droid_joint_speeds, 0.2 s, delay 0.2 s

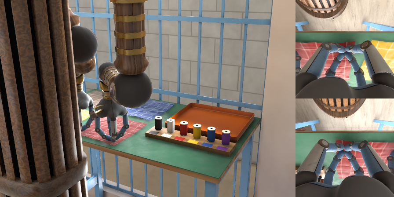R joints -57 -5 9 93 1 -88 2, 368 59 -3, 0 0 -100, 70 72 0, 9, tips 0 -17 173, 12 -1 171, 0 12 172, -12 -1 171. L joints -89 43 140 106 -27 -73 -95, 369 243 -3, 0 0 -100, -72 70 0, 10, tips 0 17 173, 12 1 171, 0 -13 171, -11 1 171. Torso joints 628. Base. Camera -643 -750 618, 80 50 -33, 52 -85 -2

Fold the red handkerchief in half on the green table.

[0.00, 0.01, 0.00, -0.02, 0.00, 0.00, 0.00, 0.87, 0.000, 0.003, 0.001, 0.002, -0.001, 0.005, 0.000, 0.009, 0.002, -0.003, 0.001, 0.005, 0.01, 0.00, -0.02, -0.01, -0.01, 0.00, 0.01, 0.86, 0.000, -0.007, 0.010, 0.019, 0.001, 0.015, 0.000, -0.007, 0.014, -0.013, -0.001, 0.014, 0.000, 0.000, 0.000, 0.00]
